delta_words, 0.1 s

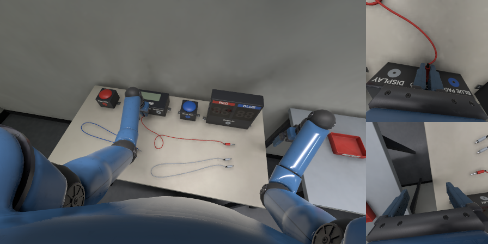R 492 707 304, 0 100 0, -99 0 17, 94. L -236 821 561, 3 99 17, -98 0 18, 12. Base. Camera 869, 0 85 52, 100 0 0

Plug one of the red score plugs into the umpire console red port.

R down 1 away 1 tipaway 0 L right 3 up 1 away 15 tipaway 1 close 12 B500500500
